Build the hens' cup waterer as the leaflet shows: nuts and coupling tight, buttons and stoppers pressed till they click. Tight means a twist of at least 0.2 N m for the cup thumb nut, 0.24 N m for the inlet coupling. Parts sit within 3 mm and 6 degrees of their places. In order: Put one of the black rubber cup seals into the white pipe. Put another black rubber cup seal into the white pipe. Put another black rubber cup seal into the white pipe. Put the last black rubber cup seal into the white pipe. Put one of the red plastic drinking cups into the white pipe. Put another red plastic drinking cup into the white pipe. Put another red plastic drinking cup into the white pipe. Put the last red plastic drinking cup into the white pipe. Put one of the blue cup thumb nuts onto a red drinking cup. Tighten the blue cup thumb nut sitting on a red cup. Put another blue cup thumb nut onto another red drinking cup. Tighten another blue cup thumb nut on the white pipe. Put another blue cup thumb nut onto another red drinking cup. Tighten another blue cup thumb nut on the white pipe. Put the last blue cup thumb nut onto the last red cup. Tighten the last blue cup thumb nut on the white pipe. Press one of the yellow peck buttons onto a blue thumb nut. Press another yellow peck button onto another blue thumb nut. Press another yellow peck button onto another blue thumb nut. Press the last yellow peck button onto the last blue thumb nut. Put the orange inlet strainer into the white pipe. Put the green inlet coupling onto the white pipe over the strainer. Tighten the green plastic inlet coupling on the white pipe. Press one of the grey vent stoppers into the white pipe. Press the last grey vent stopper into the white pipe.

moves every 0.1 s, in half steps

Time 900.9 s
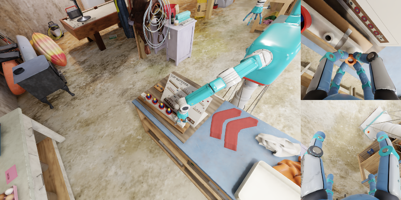C551 R731650592499600500425499434126t500427623i572500623m500572623r428500623e801595571 L535723375500600500579500561018t500515623i516500623m500484623r484500623e594629385

L500504498i495502498r505502498
Li495502498r505502498
Li495502498r505502498
L500500498i495502498m500505498r505502498
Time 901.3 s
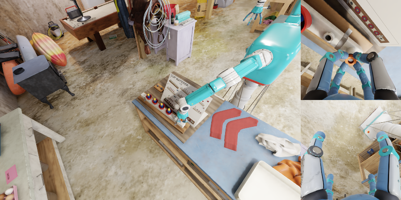C551 R732650593499600500425499434126t500427623i572500623m500572623r428500623e801595571 L535723375500600500579500561018t500515623i516500623m500484623r484500623e594629385

Li495502498r505502498
Li495502498r505502498
Li495502498r505502498
L500498500i495502498r505502498
